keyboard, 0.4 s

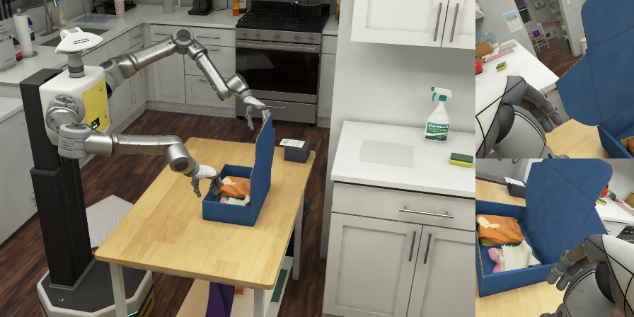R -121 1030 1771, -3 98 19, 86 -7 50, 39, tips 14 23 135, 25 78 136, 7 79 136, -11 79 131. L 91 1006 2310, 2 94 -34, -91 16 39, 39, tips 14 -23 134, 25 -79 135, 6 -78 136, -11 -79 131. Base. Camera 1245, 0 45 89, 100 0 0

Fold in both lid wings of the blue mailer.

R> d39 r17 s13 i10 e8 j2 x1 L> d28 r7 s2 k8 q1 j4
